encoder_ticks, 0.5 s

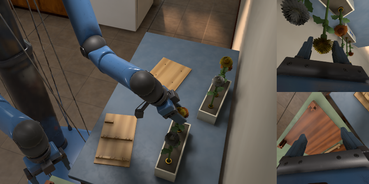R joints 0 0 112 0 -108 11, 438 -217 211, 7 0 -100, 20 98 2, 94. L joints -13 21 88 -32 -91 59, 626 207 276, 38 46 -81, -78 62 -1, 53. Torso joints 845. Base. Camera 905 -324 1048, -44 50 -75, 75 66 0
2049,2048,3324,2048,818,2177,94,1897,2290,3047,1683,1011,2721,53,845,0,0,2048

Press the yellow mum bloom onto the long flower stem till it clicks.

2048,2051,3323,2048,815,2178,94,1903,2294,3047,1694,999,2711,72,844,0,0,2048
